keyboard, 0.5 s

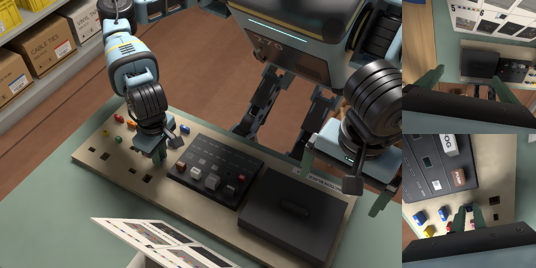R -133 781 583, 0 100 0, -52 1 -85, 18. L 210 534 327, 0 100 0, -79 0 62, 110. Camera 819, -2 76 64, 100 3 0

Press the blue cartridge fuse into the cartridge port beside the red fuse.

R> f4 x18
